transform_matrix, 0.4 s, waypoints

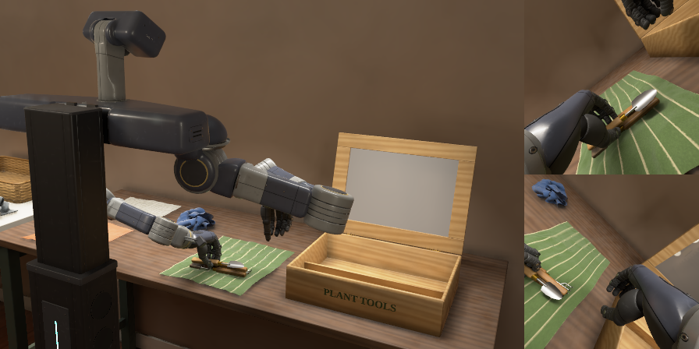R 421 -226 972, 0 0 -100, 99 14 0, 28, tips 15 25 125, 21 68 126, 4 68 125, -12 68 122, -27 70 109. L 394 -44 858, 38 -10 -92, -92 11 -39, 13, tips 16 -33 125, 21 -62 126, 4 -60 125, -12 -58 122, -28 -58 109. Base. Camera -922 -873 1538, 86 44 -25, 46 -89 2
right matrix: -0.137 0.991 -0.003 0.421 0.991 0.137 -0.003 -0.226 -0.003 -0.003 -1.000 0.972; gripper: 0.028; thumb: 0.015 0.025 0.125; index: 0.021 0.068 0.126; middle: 0.004 0.068 0.125; ring: -0.012 0.068 0.122; little: -0.027 0.070 0.109
left matrix: -0.140 -0.916 0.377 0.394 -0.989 0.110 -0.100 -0.044 0.050 -0.387 -0.921 0.858; gripper: 0.013; thumb: 0.016 -0.033 0.125; index: 0.021 -0.062 0.126; middle: 0.004 -0.060 0.125; ring: -0.012 -0.058 0.122; little: -0.028 -0.058 0.109
base: 0.000 0.000 0.000

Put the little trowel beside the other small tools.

right thumb: 0.016 0.025 0.125; index: 0.022 0.068 0.126; ring: -0.013 0.068 0.122
left matrix: -0.139 -0.917 0.373 0.394 -0.989 0.110 -0.098 -0.044 0.049 -0.383 -0.923 0.857; gripper: 0.024; thumb: 0.016 -0.027 0.125; index: 0.021 -0.066 0.126; middle: 0.004 -0.065 0.125; ring: -0.012 -0.066 0.122; little: -0.028 -0.067 0.109
